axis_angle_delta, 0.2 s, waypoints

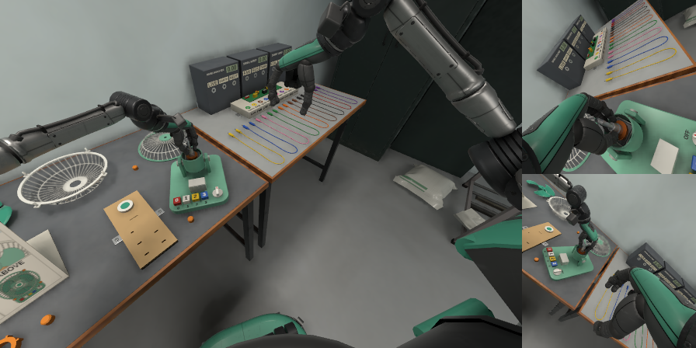R 501 -221 327, 1 0 -100, 82 58 0, 62, tips 15 8 125, 24 85 126, 7 86 126, -10 40 66, -21 39 59. L 651 44 134, 0 -2 -100, -81 59 -1, 9, tips 15 -34 124, 25 -63 126, 6 -53 124, -10 -43 56, -22 -42 51. Base. Camera 120 -25 531, 65 -23 -72, -30 -95 3

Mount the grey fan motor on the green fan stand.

right position: 0.0 0.0 0.0; gripper: 6.2; thumb: 0.0 0.0 0.0; index: 0.0 0.1 0.0; middle: 0.0 0.0 0.0; ring: 0.0 0.0 0.0; little: 0.0 0.0 0.0
left position: 0.0 0.0 0.0; gripper: 2.3; thumb: 0.0 0.8 0.0; index: 0.0 -0.7 0.0; middle: 0.0 -1.5 0.1; ring: 0.0 0.2 0.3; little: 0.1 0.2 0.2
base: 0.0 0.0 0.0
